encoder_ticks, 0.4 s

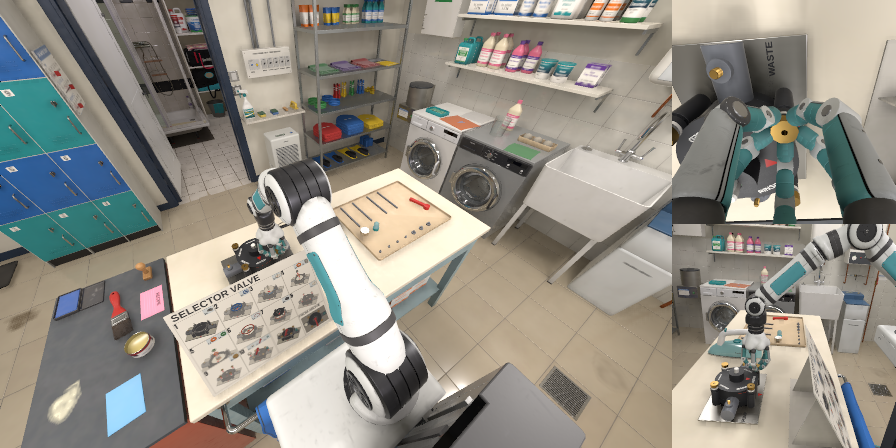R joints -2 44 89 -1 47 -120, 654 16 101, -1 -1 -100, -54 84 -1, 22, tips 0 -19 145, 17 -6 144, 12 15 146, -10 16 146, -17 -6 145. Torso joints 766. Base. Head -33 44. Camera 12 142 856, 59 -39 -70, -55 -83 0
2028,2545,3065,2038,2586,683,22,0,-19,145,17,-6,144,12,15,146,-10,16,146,-17,-6,145,766,0,0,2048,1667,2554

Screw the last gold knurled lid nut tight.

2032,2548,3061,2048,2591,1230,7,0,-4,136,-1,1,132,-2,-3,131,2,-5,130,5,1,131,767,0,0,2048,1667,2554
